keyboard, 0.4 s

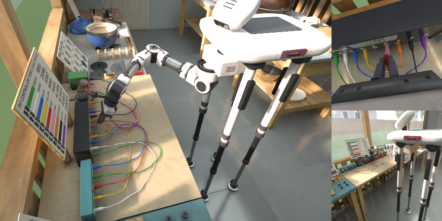R -303 800 788, -48 86 -15, -30 1 95, 11. Base. Camera 882, 4 67 74, 100 -5 0

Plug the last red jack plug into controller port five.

> d1 f17 s27 x11
